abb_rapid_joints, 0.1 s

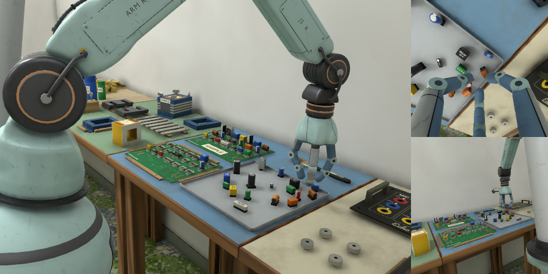R joints 8 33 93 2 44 65, 508 -78 58, -1 1 -100, 26 -96 -1, 26, tips 0 -21 146, 19 11 146, -18 10 146. Torso joints 222. Base. Camera -108 -641 411, 48 82 -31, 87 -49 3
MoveAbsJ [8.4,33.4,92.9,2.4,44.4,64.7], vmax, fine, tool0;
g_MoveTo 26.4;
Set_thumb [0.0,-21.1,146.0];
Set_index [18.5,10.9,146.3];
Set_middle [-18.4,10.3,146.4];
Set_torso [222.0];
Set_base [0.0,0.0,0.0];

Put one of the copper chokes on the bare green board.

MoveAbsJ [8.8,34.7,92.3,1.8,43.6,66.1], vmax, fine, tool0;
g_MoveTo 26.8;
Set_thumb [0.0,-21.6,146.0];
Set_index [18.4,10.9,146.3];
Set_middle [-18.6,10.3,146.5];
